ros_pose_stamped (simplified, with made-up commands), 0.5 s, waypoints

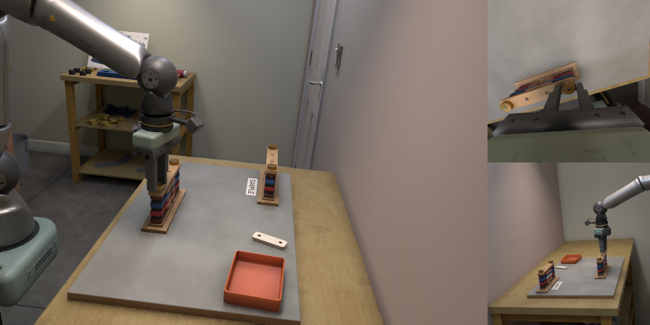R 8 -385 128, 0 0 -100, -96 27 0, 31. Base. Camera -752 -579 501, 93 2 -38, 5 -99 8
pose: {position: {x: 0.0079, y: -0.3853, z: 0.1277}, orientation: {x: -0.603, y: 0.798, z: -0.001, w: 0.001}}
gripper: {position: 0.0308}
base: {forward: 0.0000, left: 0.0000, turn_left: 0.000}

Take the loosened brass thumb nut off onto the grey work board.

pose: {position: {x: 0.0078, y: -0.3854, z: 0.1267}, orientation: {x: -0.337, y: 0.941, z: -0.001, w: 0.001}}
base: {forward: 0.0001, left: 0.0000, turn_left: 0.000}
